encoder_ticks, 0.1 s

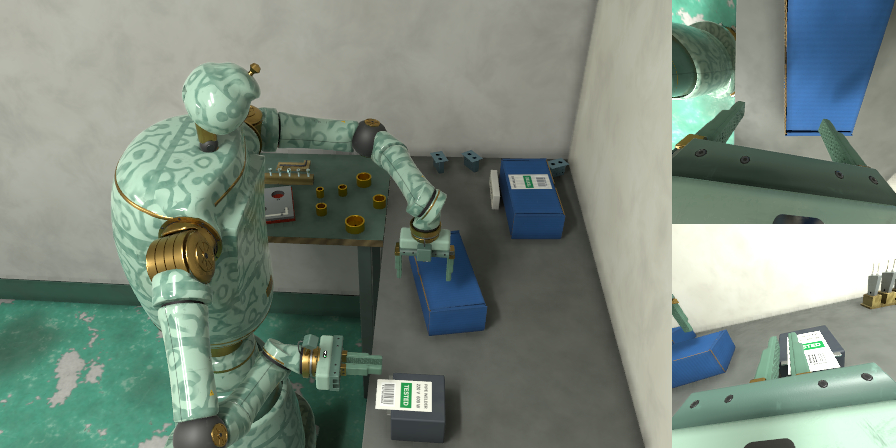R joints 27 55 -81 127 -38 -89 130, 421 -211 129, 100 4 -4, 4 -100 0, 14. L joints 86 18 -86 84 114 -109 10, 513 62 142, 0 2 -100, 100 -3 0, 104. Torso joints 321. Base. Camera 507 -1131 1222, -13 78 -61, 99 12 -5
2356,2677,1124,3496,1617,1032,3530,14,3027,2250,1068,3003,3342,802,2157,104,321,0,0,2048

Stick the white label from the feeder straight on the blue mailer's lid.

2358,2674,1125,3495,1619,1033,3528,14,3026,2251,1070,3000,3341,804,2153,104,321,-14,0,2004
